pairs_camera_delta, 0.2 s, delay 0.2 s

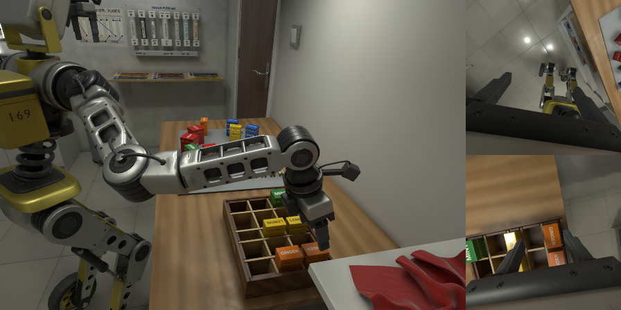R 168 156 542, 29 81 51, 22 46 -86, 69. L -572 -460 1020, -4 88 47, 83 29 -47, 110. Base. Camera 507, 4 -88 -47

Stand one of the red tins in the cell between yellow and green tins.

R: position x=-50 y=-62 z=+80 rotation rx=+0.2 ry=-3.4 rz=-1.7 | L: position x=+0 y=+0 z=+0 | base forward=+0 left=+0 turn_left=+0.0
